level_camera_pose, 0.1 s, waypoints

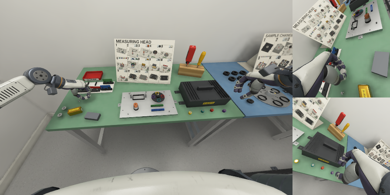R 426 319 302, 0 100 0, 13 0 99, 26, tips 15 26 124, 23 67 125, 6 67 125, -10 40 66, -21 39 60. L -372 449 397, 0 100 0, -75 0 -67, 13, tips 15 -31 124, 24 -58 125, 6 -60 125, -10 -42 59, -22 -41 53. Base. Head -5 49. Camera 510, 0 76 66, 100 0 0
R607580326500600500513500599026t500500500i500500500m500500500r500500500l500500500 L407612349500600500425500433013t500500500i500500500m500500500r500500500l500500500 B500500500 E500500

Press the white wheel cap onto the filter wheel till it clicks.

R607580325500600500513500599026 L430607351500600500418500442000t500494499i500502499m500504499r500500499
